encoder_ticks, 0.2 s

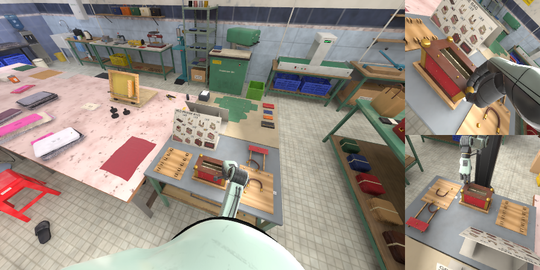R joints 0 -1 119 12 -82 -18, 537 58 157, 0 1 -100, 94 34 0, 15, tips 19 39 148, 31 74 150, 8 73 149, -14 49 73. Torso joints 767. Base. Head 23 46. Camera 104 32 940, 64 27 -72, 39 -92 0
2053,2031,3397,2189,1113,1846,15,19,39,148,31,74,150,8,73,149,-14,49,73,767,0,0,2048,2310,2569

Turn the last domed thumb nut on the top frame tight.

1986,2013,3417,2037,1135,2064,1,21,50,144,30,67,148,8,67,147,-14,50,71,767,0,0,2048,2309,2569
